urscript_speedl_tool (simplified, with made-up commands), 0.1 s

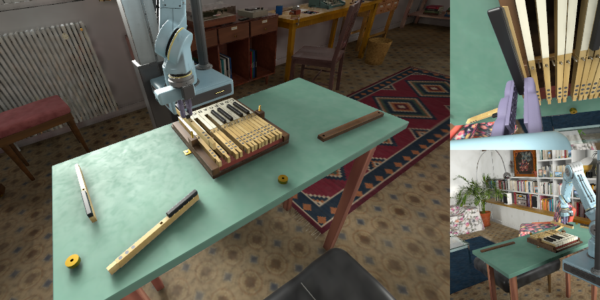R -138 343 614, 0 100 -1, 85 1 52, 10. Base. Camera 479, -5 63 78, 100 8 0

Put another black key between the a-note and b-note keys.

speedl(in_tool([0.011, 0.217, 0.046, 0.00, 0.00, 0.00]), a=5)
rq_move(254)
set_base([0.000, 0.000, 0.00])
